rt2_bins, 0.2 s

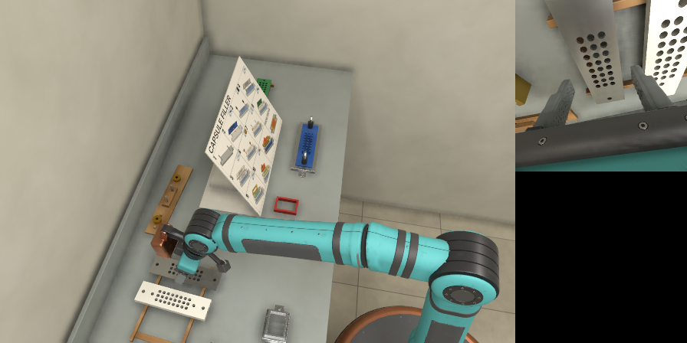R 701 -237 51, 32 -11 -94, 33 94 0, 72. Base. Camera 550 377 1185, -4 -64 -77, -100 6 1

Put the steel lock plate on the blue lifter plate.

0 128 128 115 128 128 128 89 128 128 128
